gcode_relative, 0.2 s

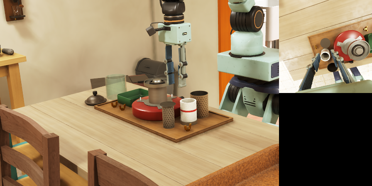R 560 143 166, 1 1 -100, -2 -100 -1, 45. Base. Camera 1494 1187 547, -57 -77 -29, -79 61 -7

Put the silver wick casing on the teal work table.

G91 G1 X-10.6 Y-44.1 Z9.7 A0.0 B0.2 C0.0 S77.9
